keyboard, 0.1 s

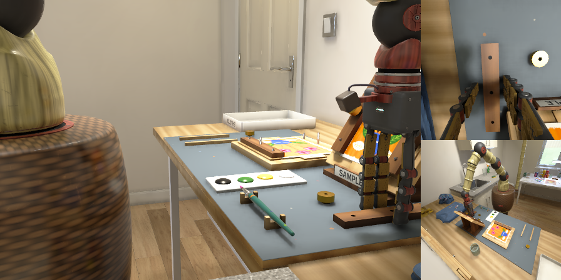R 274 233 594, 0 100 1, -26 -1 97, 50. Base. Camera 270, 0 21 98, 100 1 0

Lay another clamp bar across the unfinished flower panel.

-
